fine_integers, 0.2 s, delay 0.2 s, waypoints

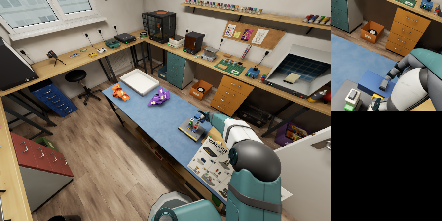R 320 653 980, -32 25 -91, 83 54 -14, 20, tips 15 23 124, 15 73 126, 7 44 69. Base. Head 77 52. Camera -44 247 1688, 14 60 -79, 98 -22 0
32007,65324,98034,-13281,-23780,-908,2034,1522,2284,12441,1543,7271,12562,659,4364,6892,0,0,0,13485,9051

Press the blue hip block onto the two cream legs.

29158,66023,97015,-12846,-24002,-785,566,1496,2616,12369,1589,6819,12504,655,4365,6970,-1,0,12,13485,9178
